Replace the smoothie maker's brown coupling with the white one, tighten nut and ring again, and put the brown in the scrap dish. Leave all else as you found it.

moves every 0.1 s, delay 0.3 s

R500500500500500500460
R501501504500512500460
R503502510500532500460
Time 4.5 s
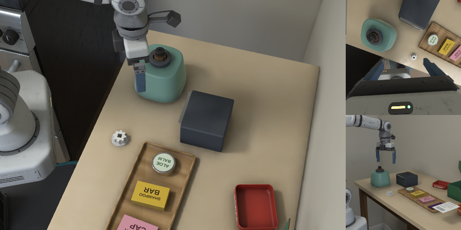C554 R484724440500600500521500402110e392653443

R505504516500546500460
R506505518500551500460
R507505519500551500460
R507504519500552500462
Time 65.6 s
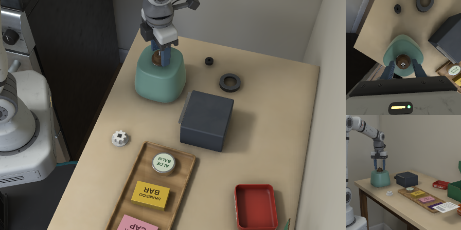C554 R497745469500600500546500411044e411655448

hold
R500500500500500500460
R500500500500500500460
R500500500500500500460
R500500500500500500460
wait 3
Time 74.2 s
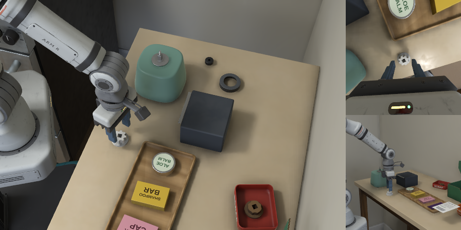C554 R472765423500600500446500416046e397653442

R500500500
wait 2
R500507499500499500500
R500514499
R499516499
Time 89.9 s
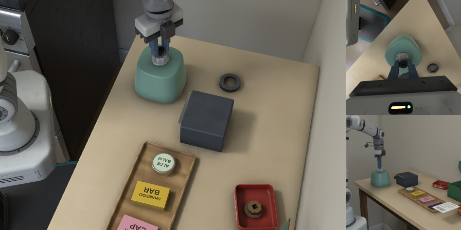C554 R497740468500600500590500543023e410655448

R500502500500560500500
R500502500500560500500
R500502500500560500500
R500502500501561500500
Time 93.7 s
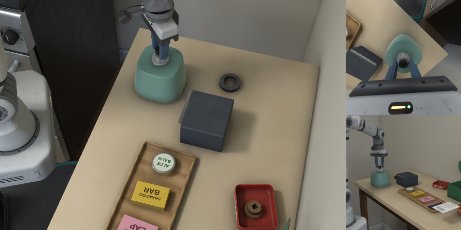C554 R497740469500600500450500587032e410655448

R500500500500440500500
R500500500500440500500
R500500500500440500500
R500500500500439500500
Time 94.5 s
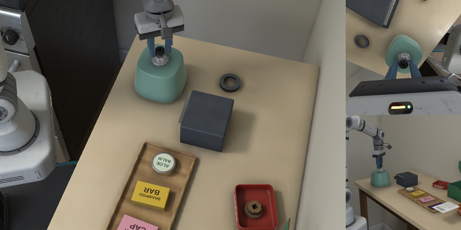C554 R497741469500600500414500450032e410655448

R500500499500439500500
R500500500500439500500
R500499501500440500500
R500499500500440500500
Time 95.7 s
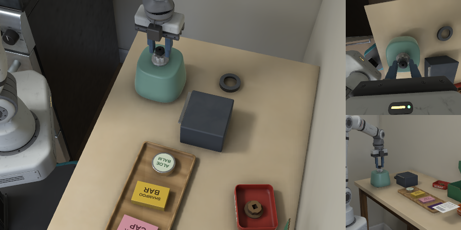C554 R497741469500600500599500490032e410655448

R501500500500448500500
R500500499500469499500
hold
hold
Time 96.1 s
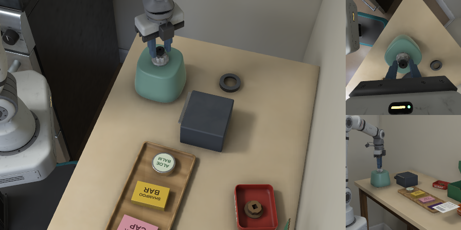C554 R497740469500600500577500564032e410655448

hold
R500500500500500500468
hold
hold
hold
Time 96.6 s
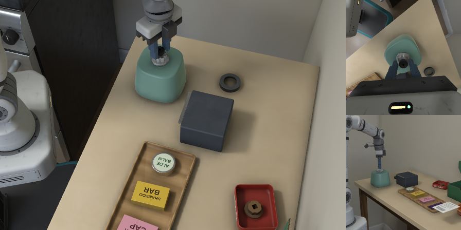C554 R497740468500600500570500572032e410655448

hold
hold
R500500500500508500500
R500500500500528500500
R500500500500546501500
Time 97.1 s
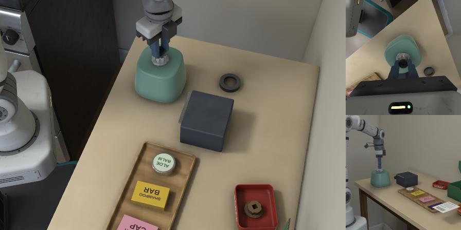C554 R497740468500600500570500572022e410655448

R500500500500555501500
R500500501500556500500
R500500501500556500500
R500500501500555500500
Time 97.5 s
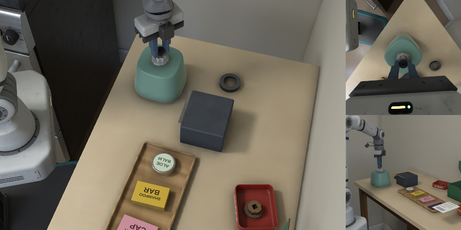C554 R497740468500600500593500536022e410655448

R500500501500556500500
R500500501500556500500
R501500501500556500500
R501500500501555500500
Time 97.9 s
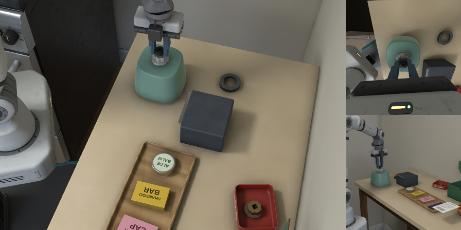C554 R497740468500600500592500461022e409655448

R501500500501555500500
R501500500500556500500
R501500500500556500500
R501500500501556500500
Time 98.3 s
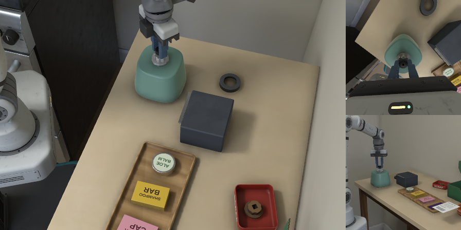C554 R496740468500600500538500408022e409655448

R501500500501556500500
R501500500501556500500
R501500499501556500500
R501500499500556500500
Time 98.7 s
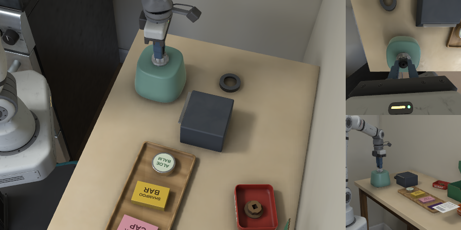C554 R496740469500600500463500407022e409655448

R501500499500556500500
R501500499500555500500
R500500499500555500500
R500500499500556500500
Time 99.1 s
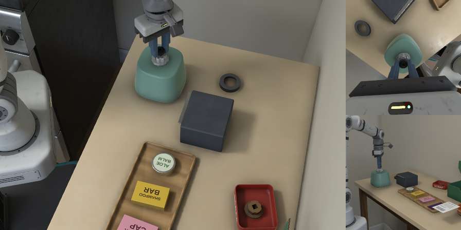C554 R496741469500600500408500460022e410655448

R500500499500556500500
R500500499500556500500
R500500499500556500500
R500500499500548500500
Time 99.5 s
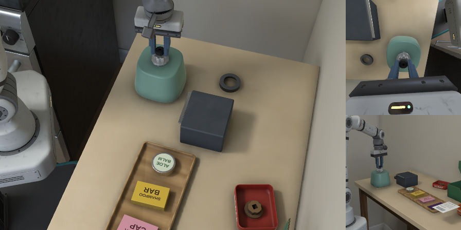C554 R497741469500600500406500535022e410655448

R500500499500528500500
hold
hold
R499500499501500500510
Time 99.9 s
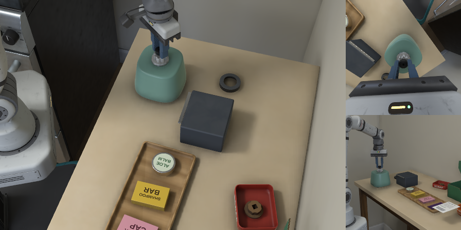C554 R497741469500600499451501587022e410655448

hold
hold
hold
R501499501500498500500
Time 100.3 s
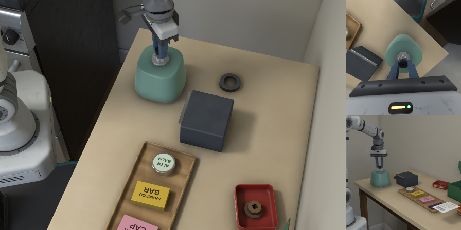C554 R497741468500600500454500589026e409655448

R500499500500481500500
R500500500499459500500
R500500500499444500500
R500500501500440500500
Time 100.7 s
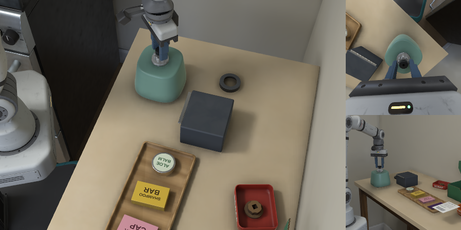C554 R497740468500600500452500588032e410655448

R500500500500439500500
R500500500500440500500
R500500500500440500500
R500500500500440500500
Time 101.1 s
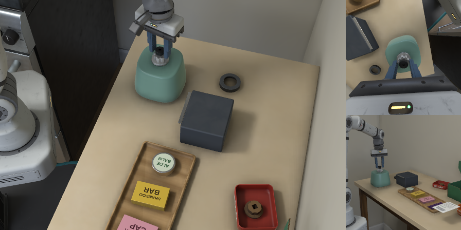C554 R497741469500600500405500531032e410655448

R500500500500439500500
R500499500500439500500
R500499500500440500500
R500500500500440500500
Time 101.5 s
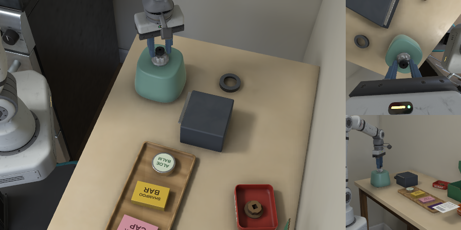C554 R497741468500600500413500450032e410655448

R500500500500440500500
R500500500500439500500
R500500500500439500500
R499500500500440500500
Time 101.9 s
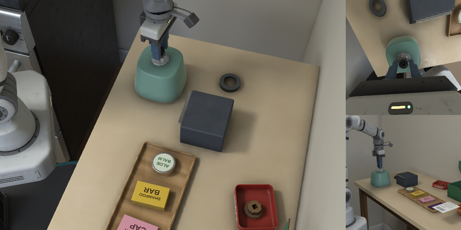C554 R497740469500600500479500402032e410655448

R500500500500440500500
R500500500500440499500
R500500500500440499500
R499500500500440500500
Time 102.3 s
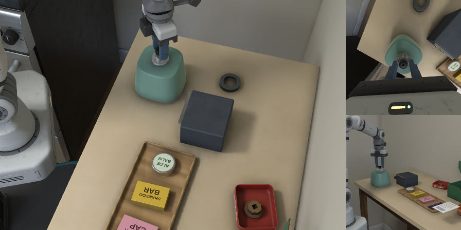C554 R497741469500600500559500419032e410655448

R500499500499439500500
R500500500500439500500
R500500500500439499500
R500500499500441500500
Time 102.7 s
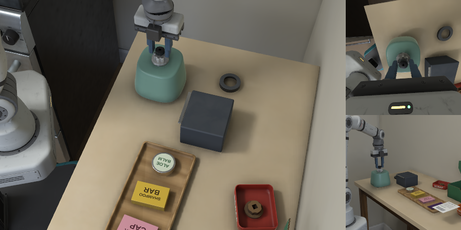C554 R497741469500600500599500489032e410655448

R500499500500459500500
R500500500500481500500
hold
hold
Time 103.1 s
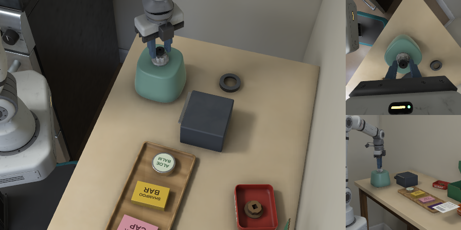C554 R497741468500600500575500566032e410655448

hold
R500499500500500500468
hold
hold
hold
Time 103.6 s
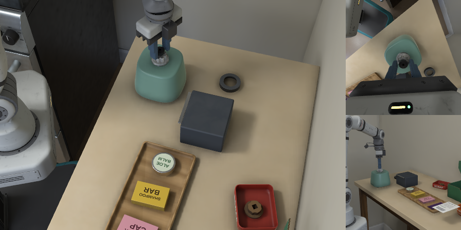C554 R497741468500600500570500572032e410655448

hold
hold
R500500500500508500500
R500500500500528500500
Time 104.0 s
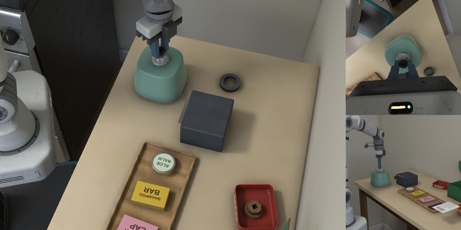C554 R497740468500600500570500572022e410655448

R500500500500546500500
R500500500500555500500
R500500500500556500500
R500500500500556500500
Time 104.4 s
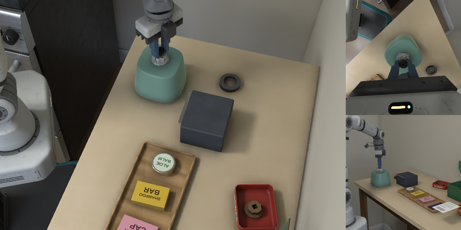C554 R497740468500600500585500553022e410655448

R500500500500555500500
R500500500501555500500
R500500500501556500500
R500500500500556500500
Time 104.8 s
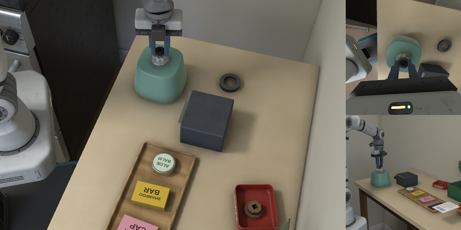C554 R497740468500600500598500479022e409655448

R500500500500556500500
R501500500501556500500
R501500500501556500500
R501500500500555500500
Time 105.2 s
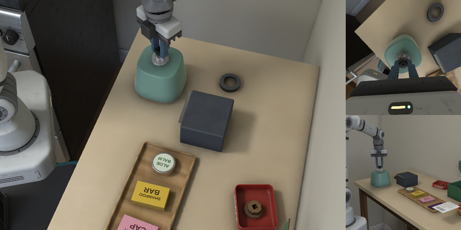C554 R497740468500600500555500417022e409655448

R501500500501555500500
R501500500501556500500
R501500500501556500500
R501500500500556500500
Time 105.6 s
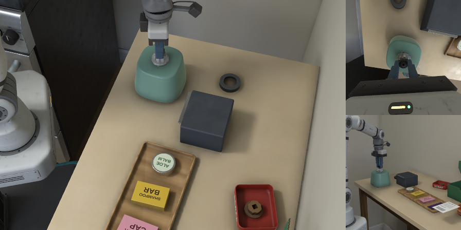C554 R496741469500600500482500402022e410655448

R500500500500556500500
R500500499500556500500
R500500499500556500500
R500500499500556500500
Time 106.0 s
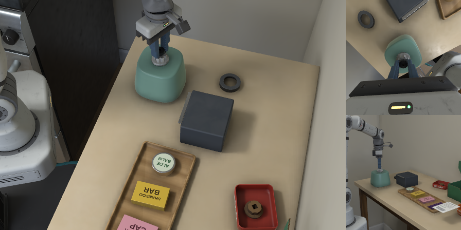C554 R497741469500600500418500443022e410655448

R500500499500556500500
R500500499500555500500
R500500499501555500500
R500500499501556500500
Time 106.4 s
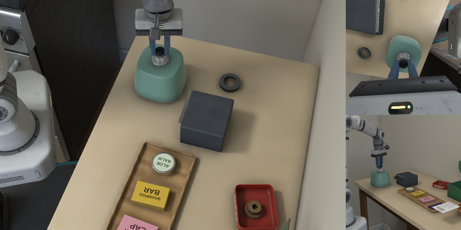C554 R497741469500600499401500517022e410655448

R500500500501548500500
R500500500500528501500
hold
hold
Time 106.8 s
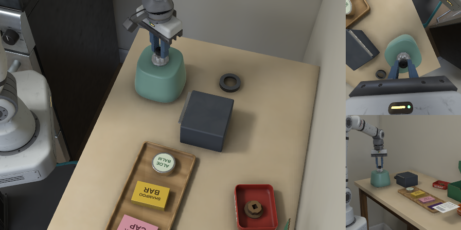C554 R497741469500600500441500581022e410655448

R500500500500500500510
hold
hold
hold
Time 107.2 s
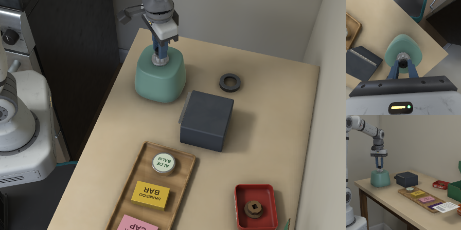C554 R497741469500600500454500589022e410655448

R500500500500498500500
R500500500500481500500
R500500500500459500500
R500500500500444500500
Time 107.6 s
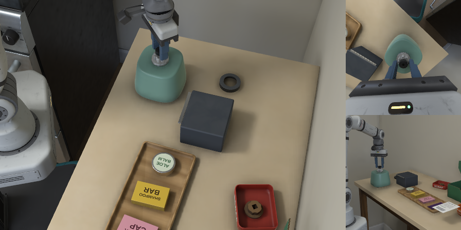C554 R497741469500600500454500589032e410655448

R500500500500440500500
R500500500500440500500
R500500500500440500500
R500500500500440500500
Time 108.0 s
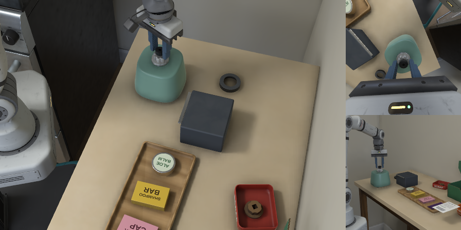C554 R497741469500600500413500550032e410655448

R500499500500440500500
R500499500500439500500
R500500499500439500500
R500500499500440500500
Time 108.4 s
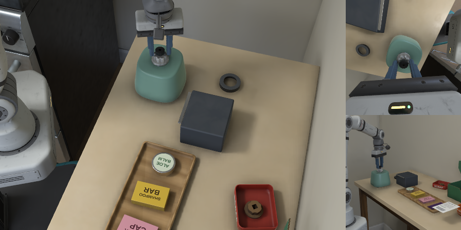C554 R497741469500600500405500469032e410655448

R500500500500440500500
R499499501500440500500
R499500500500439500500
R500500500500439500500
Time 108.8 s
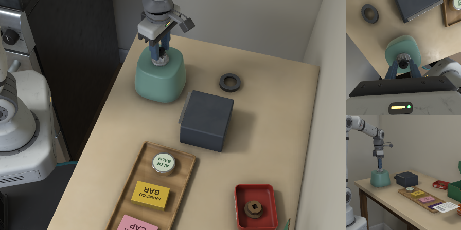C554 R497741468500600500459500409032e410655448

R500500500500440500500
R500500500500440500500
R500500500500440500500
R500500500500440500500
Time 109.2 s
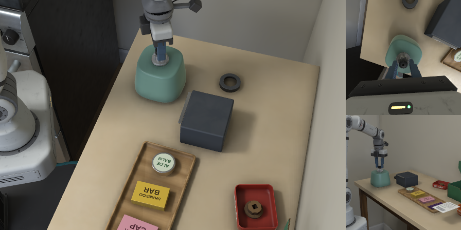C554 R497741468500600500541500409032e410655448

R500500500500440499500
R500500500500439499500
R500499500500439500500
R500499500500440500500
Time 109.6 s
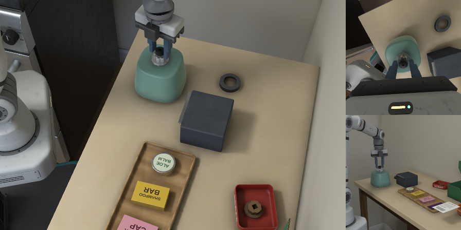C554 R497741469500600500595500469032e410655448

R500500500500441500500
R499500499500458499500
R500500500
R500500500500496500500
